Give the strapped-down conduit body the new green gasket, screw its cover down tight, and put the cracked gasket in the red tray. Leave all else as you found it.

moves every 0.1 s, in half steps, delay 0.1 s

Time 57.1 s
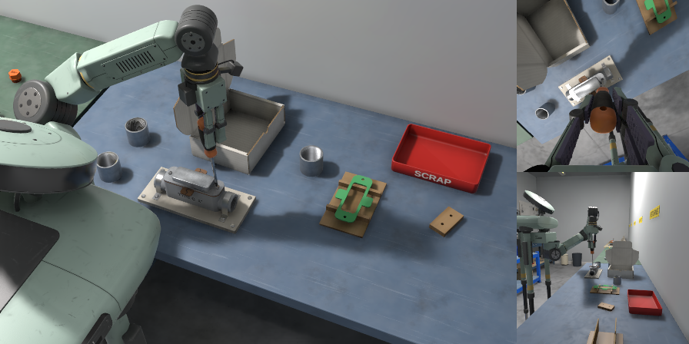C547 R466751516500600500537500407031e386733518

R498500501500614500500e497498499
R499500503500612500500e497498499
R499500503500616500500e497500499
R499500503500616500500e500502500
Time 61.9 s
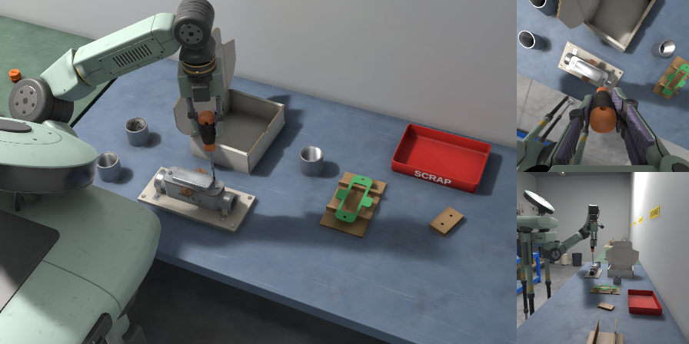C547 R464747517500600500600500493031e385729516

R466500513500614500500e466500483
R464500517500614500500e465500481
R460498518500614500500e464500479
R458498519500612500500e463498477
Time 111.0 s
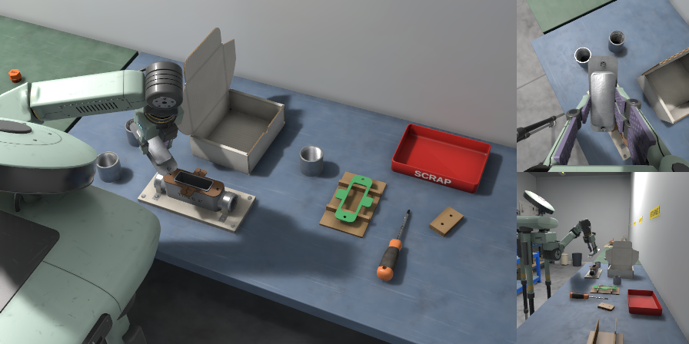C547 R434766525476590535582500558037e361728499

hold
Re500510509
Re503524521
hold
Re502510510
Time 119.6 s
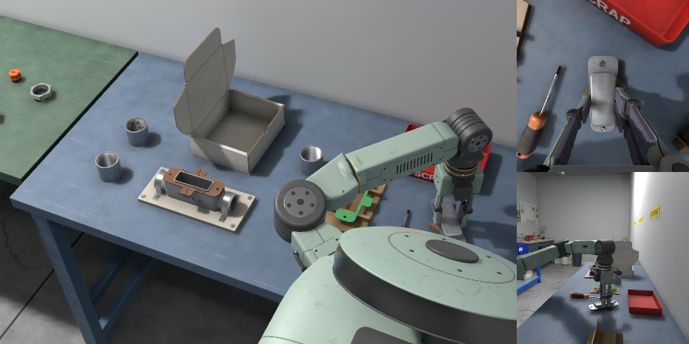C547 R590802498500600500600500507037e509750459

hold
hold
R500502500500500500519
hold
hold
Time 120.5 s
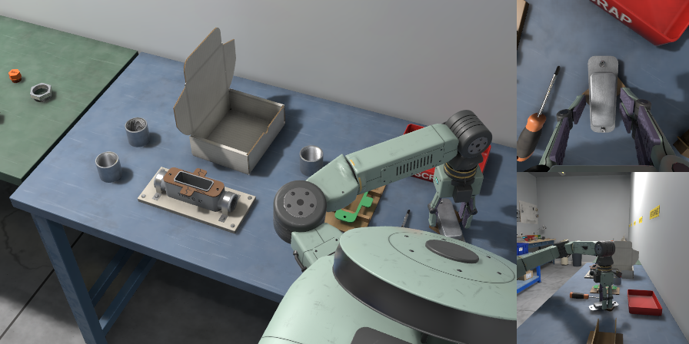C547 R590803498500600500600500507056e509750459

hold
R500478500
R496456500500498500540
R475450504503494501540
R451458509507490501540
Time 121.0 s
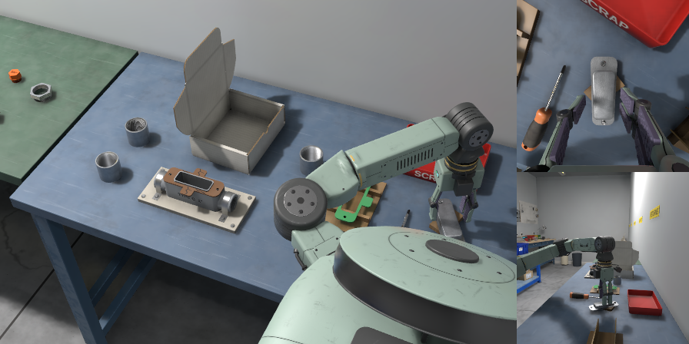C547 R589797498500600501600500508057e509748459

R425474515513484503540
R406486518517478503500
R397490518518476505500e436498443
R394490519518476505500
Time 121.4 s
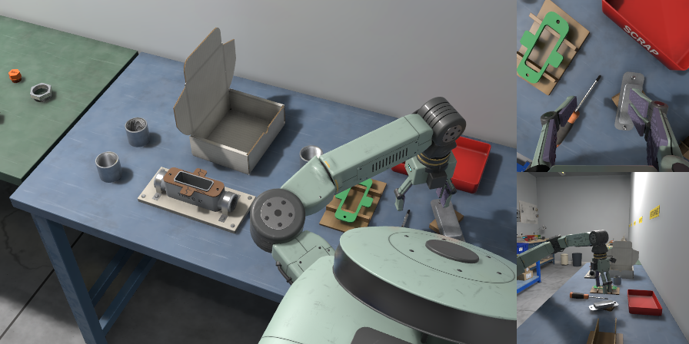C547 R571791502497599511598500522088e498744449

R395492519516478505500
R397492518515478508500
R398490519517476507500
R394490519518476509500
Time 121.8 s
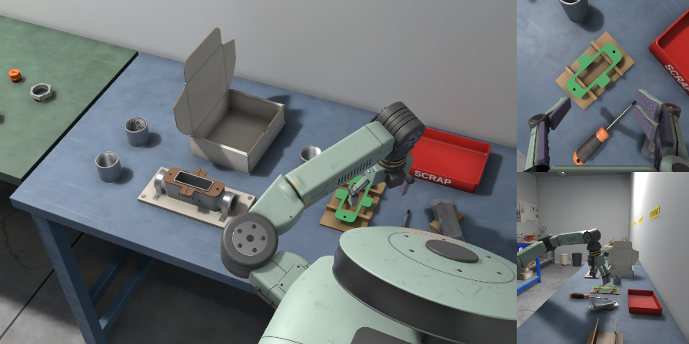C547 R548789506490597523592500539100e486743436

R393492518516476510500
R397492518516476510500
R398492519514476511500
R394490519514476511500
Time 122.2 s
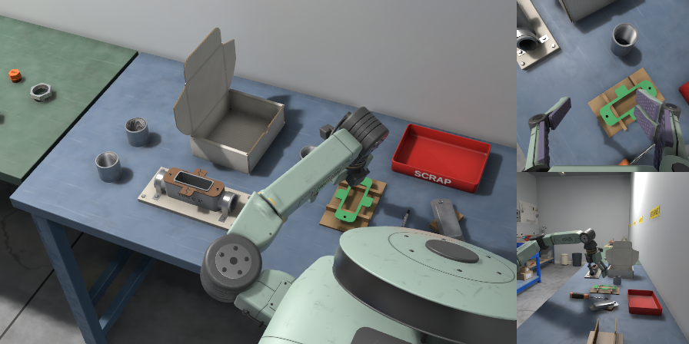C547 R525787510479592532583500555100e479742424

R395490519514478511500
R394490517513476513500
R394490517513476513500
R397492518513478513500
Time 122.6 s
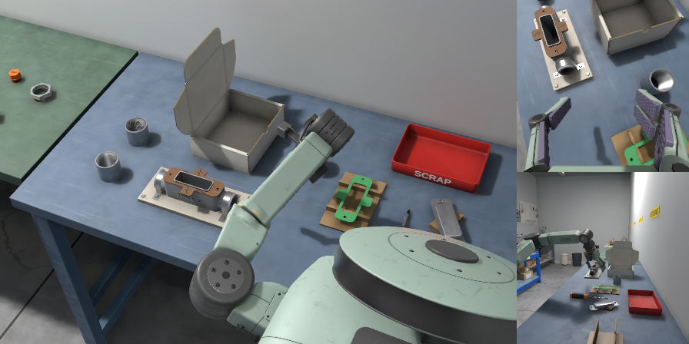C547 R498785514463586536571500571100e475741415

R394490517512476516500
R394490517512476516500
R395490519512476514500
R395492519510476515500
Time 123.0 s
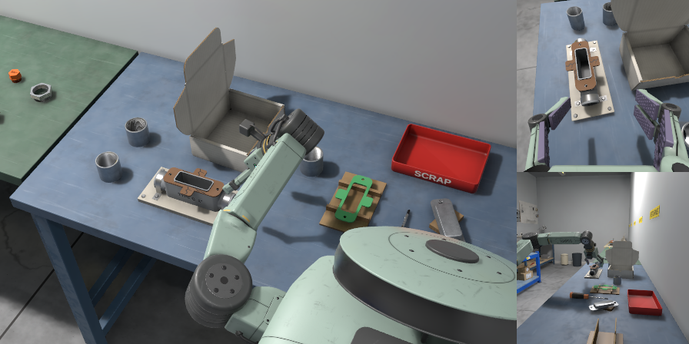C547 R478783517450579536559500581100e474741412

R401492516510478515500
R410492516510480515500
R428494511506484513500
R453496508504490509500
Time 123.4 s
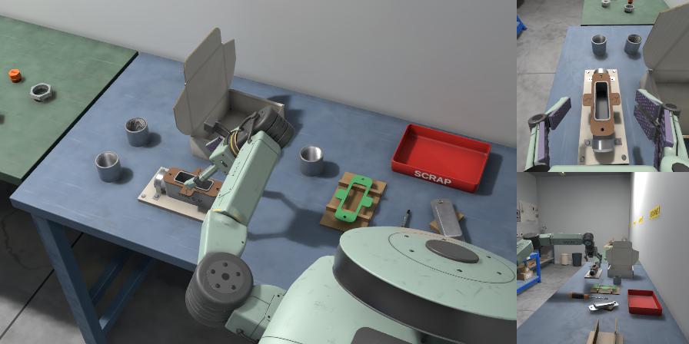C547 R457781521436571531544500590100e475741413

R480498505
R495500503501498502500
hold
hold
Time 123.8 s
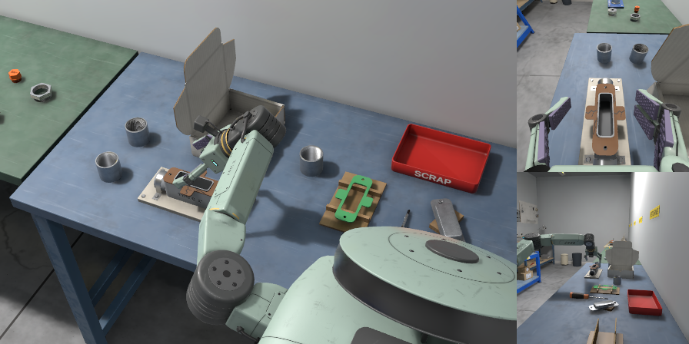C547 R452781522433568530541500591100e475742415

hold
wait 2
R502518504500502500500
R503536505
R503540505500502500500
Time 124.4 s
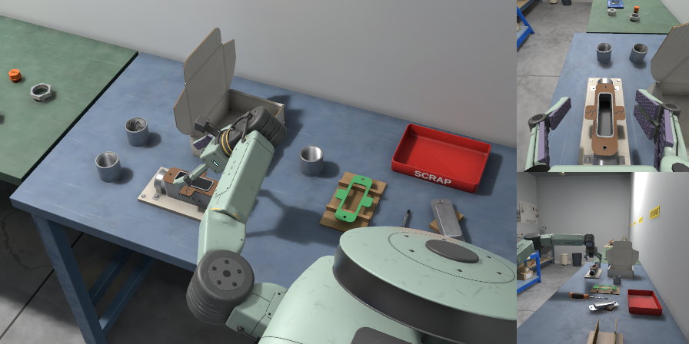C547 R452783522434568530542500591100e475744415

R502534504
R501526502
R501522502
R500518500
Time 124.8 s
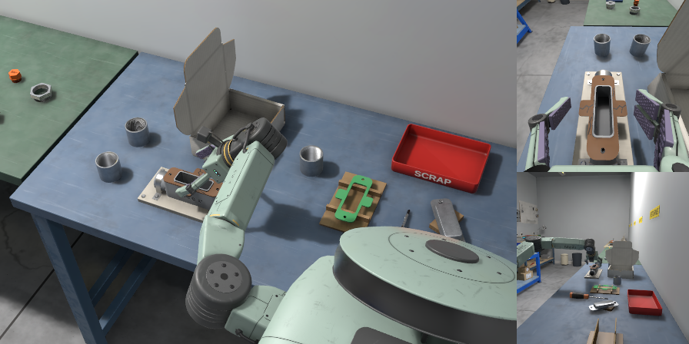C547 R453789523434568531542500591100e474746416

R499516498
R499510498
R500504500
hold
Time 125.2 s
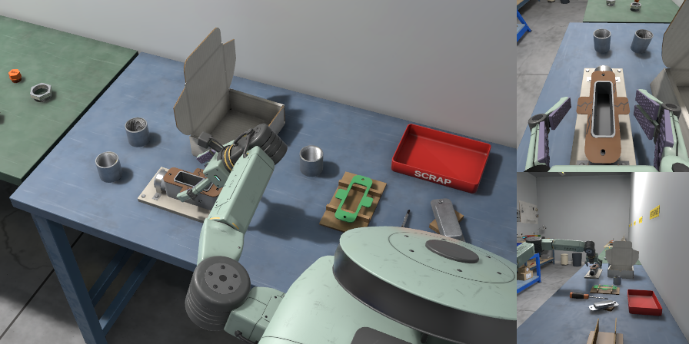C547 R453793523434568531542500591100e473747416

R500500500500500500478
hold
hold
hold
hold
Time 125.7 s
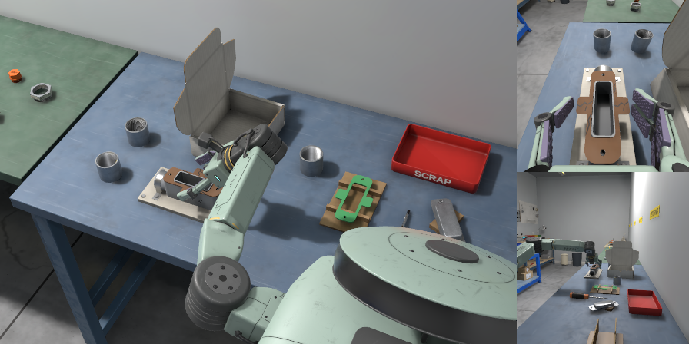C547 R453793523434568531542500591088e473747416

R500500500
hold
R500500500500500500494
hold
hold
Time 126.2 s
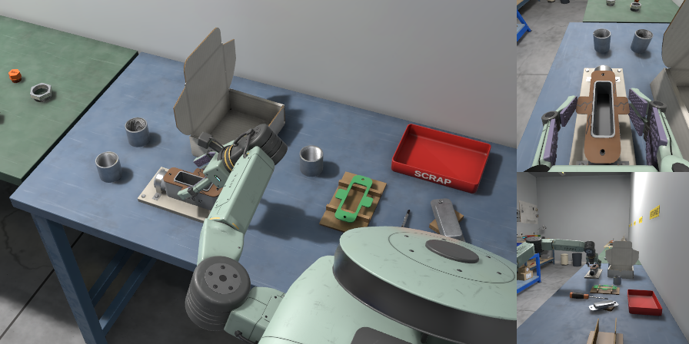C547 R453793523434568531542500591081e473747416

hold
hold
R500478500
R503456501
R512444501
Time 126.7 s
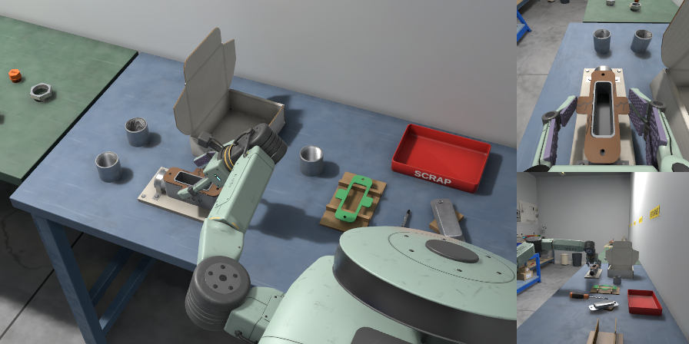C547 R453791523434568531542500591081e474747416

R527444505
R556458510499500498500
R583474514498500496500
R600484517497500495500
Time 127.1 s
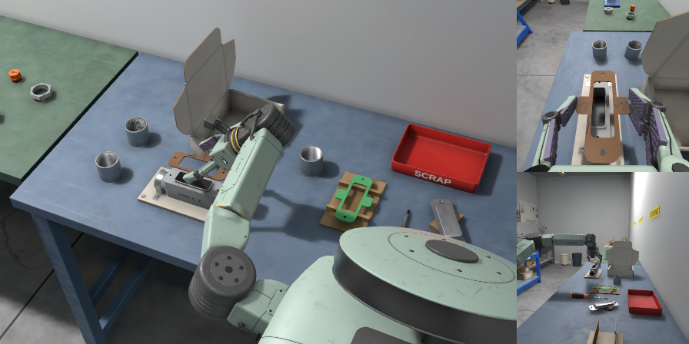C547 R462779524435569531543500590081e478740420

R602486516
R602488516498500496500
R603492518497500495500
R600494517497500495500
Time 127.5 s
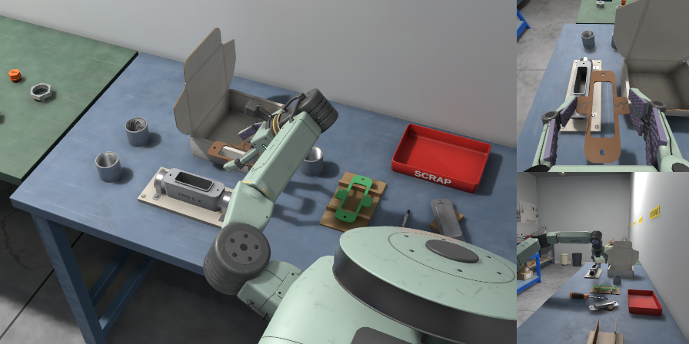C547 R485776528437571530543500590081e485737430

R603494518497500495500
R602496516
R602498516498500496500
R603500518497500495500
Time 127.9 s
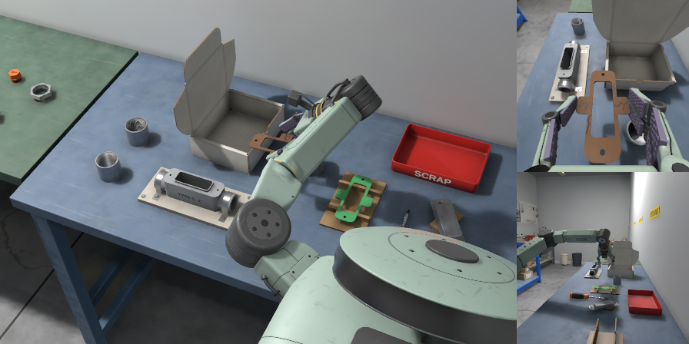C547 R505775531439574529543500590081e492736439

R603500518497500495500
R605502517497500495500
R605504517498500496500
R602504516498500496500
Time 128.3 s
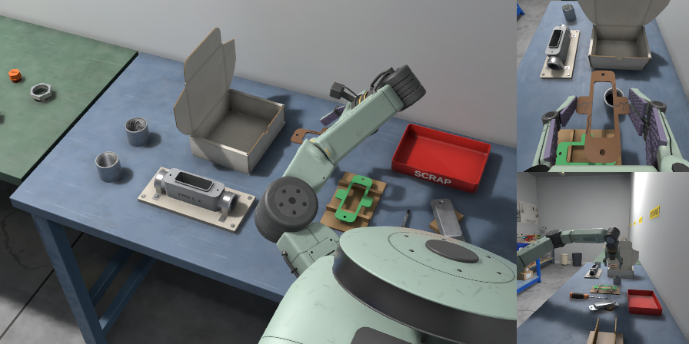C547 R528775535442576527542500591081e504736450

R602506516498500496500
R602508516497500495500
R602508516499502494500
R603508518500502496500
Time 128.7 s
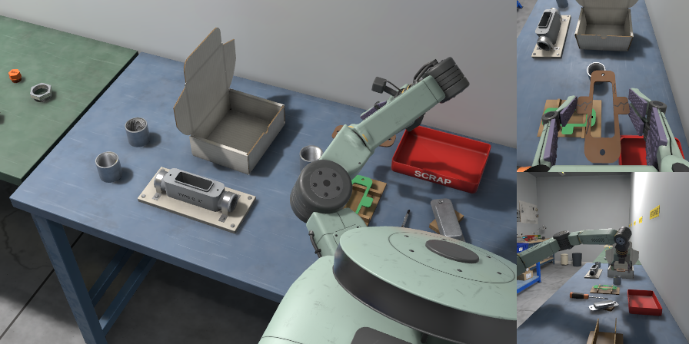C547 R550777539444579525542501591081e520738461

R602510516498500496500
R600514517498500496500
R602516516500502496500
R597514516500502496500
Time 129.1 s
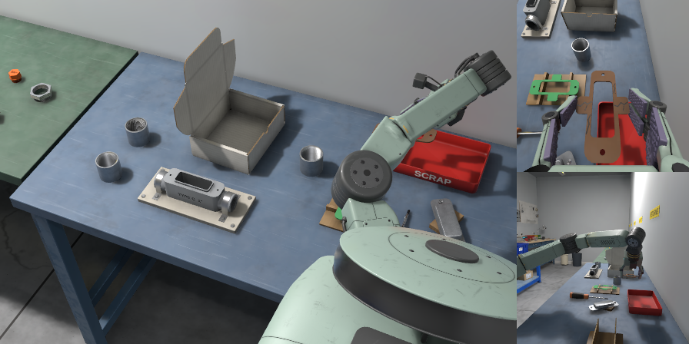C547 R573779543447581524542501591081e539741468

R590514515500500496500
R571512512
R546508506499502498500
R521502503
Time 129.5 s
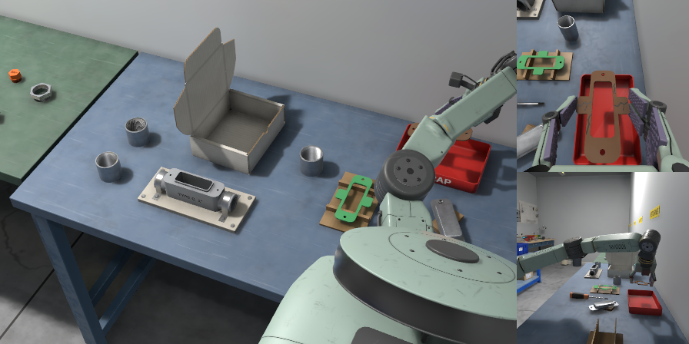C547 R592782546449582524542500591081e558744471

hold
hold
hold
R500500500
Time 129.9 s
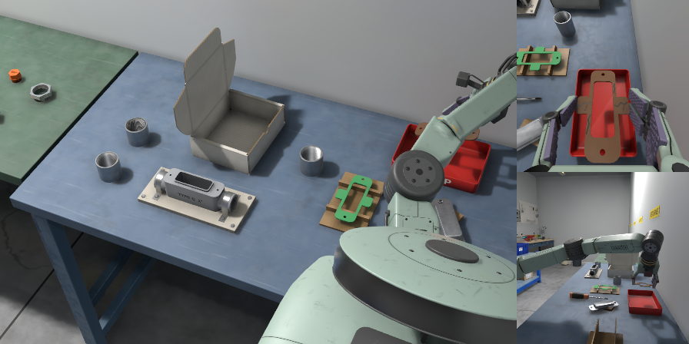C547 R595783546449583524543500590081e560745471

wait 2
R499522503
R497544504500498500500
R497552504
R497546504
